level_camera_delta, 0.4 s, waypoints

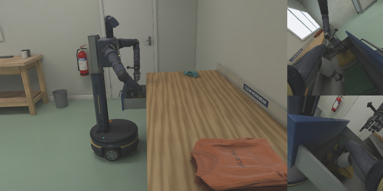R -152 848 2217, -14 97 21, -29 -24 93, 0, tips 16 44 122, 21 58 125, 4 57 124, -13 54 121, -28 55 109. L -119 721 2437, -1 93 -37, 0 37 93, 96, tips 15 12 123, 21 -101 126, 4 -106 125, -13 -107 122, -27 -102 103. Base. Camera 1490, -2 34 94, 100 4 0

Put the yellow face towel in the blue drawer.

R501502497500500500515t499488503i500505501m500506501r500510500l500508500 L500500500t500500500i500496498m500500500r500500500l500498498 B500500500
